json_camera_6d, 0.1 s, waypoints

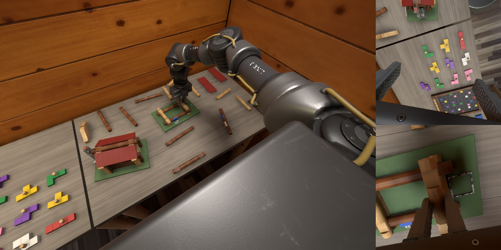R -36 -129 860, 0 57 82, 83 -46 32, 20. L -497 7 284, 0 57 82, 0 82 -57, 110. Base. Camera 1500, 0 -57 -82
{"right": {"position": [-0.036, -0.129, 0.860], "rotation": [-0.563, -0.678, 0.474, 0.827, -0.463, 0.320], "gripper": 0.020}, "left": {"position": [-0.497, 0.007, 0.284], "rotation": [1.000, -0.001, -0.002, -0.001, 0.819, -0.574], "gripper": 0.110}, "base": [0.000, 0.000, 0.000]}

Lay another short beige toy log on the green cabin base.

{"right": {"position": [-0.029, -0.130, 0.867], "rotation": [-0.575, -0.671, 0.469, 0.818, -0.472, 0.328], "gripper": 0.013}, "left": {"position": [-0.497, 0.007, 0.284], "rotation": [1.000, 0.011, -0.008, -0.014, 0.819, -0.574], "gripper": 0.110}, "base": [0.000, 0.000, 0.000]}
